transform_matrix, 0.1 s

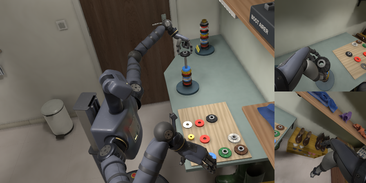R 460 -280 387, 0 0 -100, 100 0 0, 96, tips 15 -12 123, 21 106 124, 4 106 125, -13 107 122, -28 104 102. L 338 649 314, 6 -48 -88, -99 -17 3, 43, tips 15 -9 124, 15 -89 126, 6 -45 63, -10 -43 56, -22 -41 51. Camera 511 -873 1256, -28 73 -62, 96 21 -18
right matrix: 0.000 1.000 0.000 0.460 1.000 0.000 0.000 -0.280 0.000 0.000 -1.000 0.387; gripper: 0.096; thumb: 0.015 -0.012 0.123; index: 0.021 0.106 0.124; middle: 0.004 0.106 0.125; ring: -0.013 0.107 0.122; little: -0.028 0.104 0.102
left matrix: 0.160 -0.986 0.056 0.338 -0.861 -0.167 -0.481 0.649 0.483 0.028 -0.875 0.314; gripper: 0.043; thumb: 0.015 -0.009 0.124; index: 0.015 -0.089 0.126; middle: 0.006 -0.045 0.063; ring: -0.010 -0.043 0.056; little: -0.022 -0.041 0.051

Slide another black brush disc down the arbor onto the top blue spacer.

left matrix: 0.152 -0.987 0.052 0.338 -0.862 -0.158 -0.481 0.649 0.483 0.029 -0.875 0.296; gripper: 0.028; thumb: 0.014 -0.021 0.123; index: 0.016 -0.076 0.126; ring: -0.010 -0.044 0.055
